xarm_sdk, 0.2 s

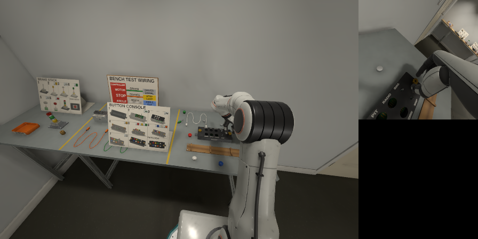R 683 -106 930, 1 -1 -100, 18 -98 2, 16, tips 21 40 177, 22 93 178, 9 62 105, -14 58 93, -31 55 84. Base. Head 8 41. Camera 26 168 1578, 75 11 -66, 14 -99 0
arm.set_servo_cartesian([682.5, -106.4, 929.6, 179.1, -0.2, 10.6])
arm.set_gripper_position(99)
arm.move_thumb(21.3, 39.9, 176.7)
arm.move_index(21.5, 92.7, 178.4)
arm.move_middle(9.0, 61.6, 105.3)
arm.move_ring(-14.4, 57.7, 93.3)
arm.move_little(-30.7, 55.4, 84.3)
base.move(0.0, 0.0, 0.0)
head.move(8.1, 41.0)

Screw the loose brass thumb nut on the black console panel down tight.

arm.set_servo_cartesian([682.5, -106.2, 944.6, 179.1, -0.2, 10.6])
arm.set_gripper_position(101)
arm.move_thumb(21.1, 39.8, 176.7)
arm.move_index(21.1, 92.9, 178.3)
arm.move_middle(8.5, 61.3, 104.9)
arm.move_ring(-14.2, 57.9, 93.4)
arm.move_little(-29.9, 55.4, 84.0)
base.move(0.0, 0.2, 0.0)
head.move(7.9, 41.0)
